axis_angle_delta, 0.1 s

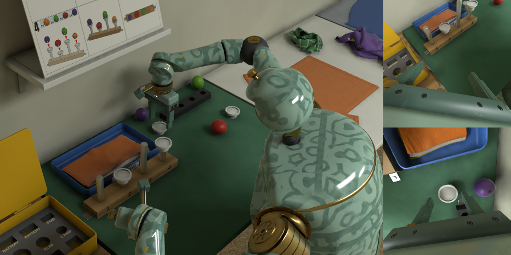R 552 -403 53, -1 0 -100, 88 -47 -1, 68. L 469 122 133, 34 -65 -68, -94 -22 -26, 110. Base. Camera 172 1055 1172, 15 -78 -60, -97 -24 7

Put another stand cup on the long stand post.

right position: 0.1 0.0 -0.1; rotation: -0.35 -0.93 0.10 0.4
left position: 0.0 0.0 0.0; gripper: 11.0
base: 0.0 0.0 0.0
